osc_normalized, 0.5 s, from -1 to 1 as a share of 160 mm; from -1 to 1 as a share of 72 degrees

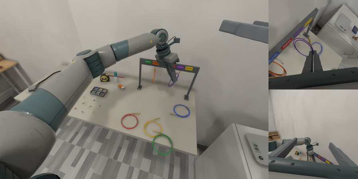R 558 -137 554, 73 68 -7, 67 -74 -12, 128. L 744 -18 210, 4 -47 -88, -67 -67 33, 4. Camera 136 25 655, 70 23 -68, 31 -95 0

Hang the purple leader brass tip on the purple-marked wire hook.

[0.000, -0.005, 0.000, 0.000, 0.000, 0.000, -1.00, 0.014, 0.035, 0.018, 0.026, 0.045, -0.084, 0.91]
